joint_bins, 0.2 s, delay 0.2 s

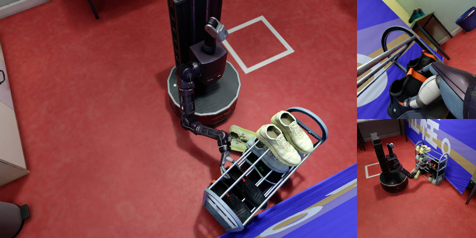R joints 33 19 -25 98 -36 -60 145, 661 -199 435, 97 22 -2, 22 -97 -3, 59, tips 13 6 105, 17 77 107, 4 78 106, -10 80 102, -24 88 86. Torso joints 50. Base. Camera 839 -513 1743, -40 14 -90, 45 89 -7

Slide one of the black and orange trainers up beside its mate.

128 128 128 128 128 128 128 140 128 128 128 128 129 128 128 128 128 128 128 128 128 128 128 128 128 128 128
